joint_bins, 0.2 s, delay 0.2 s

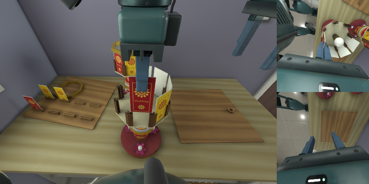R joints 151 42 -122 101 -46 97 117, 382 -211 372, 0 0 -100, 93 37 0, 56. L joints 130 20 -86 107 -49 95 2, 291 22 348, 0 0 -100, 100 4 0, 1. Torso joints 347. Base. Head 6 41. Camera 113 9 483, 75 8 -66, 11 -99 0

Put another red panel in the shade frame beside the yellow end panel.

128 128 128 128 128 128 128 130 127 129 127 130 127 126 129 0 128 128 128 128 128 128
